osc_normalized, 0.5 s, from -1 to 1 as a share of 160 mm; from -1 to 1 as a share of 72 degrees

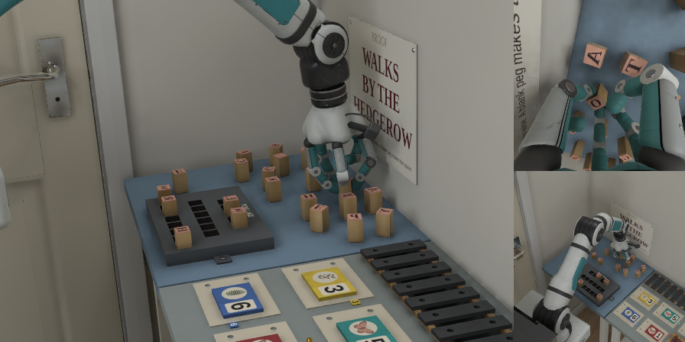R 723 95 34, 14 2 -99, -75 65 -9, 16, tips 0 -22 146, 26 -9 108, 7 11 147, -7 11 147, -26 -8 108. Camera 107 -1126 559, 33 88 -34, 93 -37 -6

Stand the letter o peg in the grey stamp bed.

[-0.185, 0.054, 0.378, 0.019, 0.017, -0.212, 0.98, 0.000, 0.000, 0.000, 0.000, 0.000, 0.000, 0.000, 0.000, 0.000, 0.000, 0.000, 0.000, 0.000, 0.000, 0.000]
